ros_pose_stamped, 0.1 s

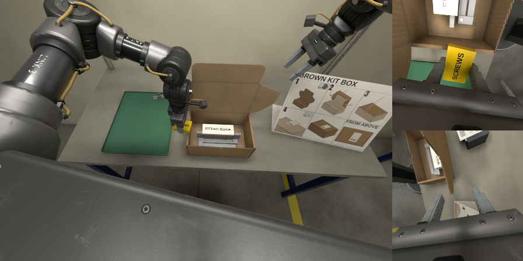R 669 -204 324, -8 41 -91, 98 19 0, 60. L 461 159 140, 2 1 -100, -100 -5 -2, 49. Base. Head 14 59. Camera 117 15 698, 51 12 -85, 24 -97 0
right_pose: {position: {x: 0.6686, y: -0.2040, z: 0.3242}, orientation: {x: -0.621, y: -0.754, z: -0.137, w: 0.167}}
right_gripper: {position: 0.0604}
left_pose: {position: {x: 0.4615, y: 0.1591, z: 0.1400}, orientation: {x: -0.723, y: 0.690, z: -0.005, w: 0.011}}
left_gripper: {position: 0.0490}
base: {forward: 0.0000, left: 0.0000, turn_left: 0.000}
head: {pan: 0.237, tilt: 1.022}

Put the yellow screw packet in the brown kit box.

right_pose: {position: {x: 0.6680, y: -0.2034, z: 0.3250}, orientation: {x: -0.621, y: -0.753, z: -0.137, w: 0.167}}
left_pose: {position: {x: 0.4781, y: 0.1035, z: 0.1408}, orientation: {x: -0.735, y: 0.678, z: -0.011, w: 0.013}}
left_gripper: {position: 0.0394}
head: {pan: 0.235, tilt: 1.022}
